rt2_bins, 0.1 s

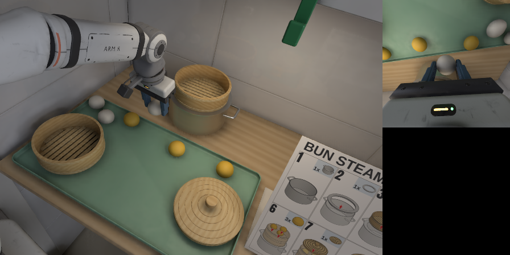R 580 34 924, 21 2 -98, -8 100 0, 48. Camera 145 -322 1432, 62 33 -72, 58 -80 13

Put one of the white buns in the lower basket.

0 139 125 140 128 128 107 145
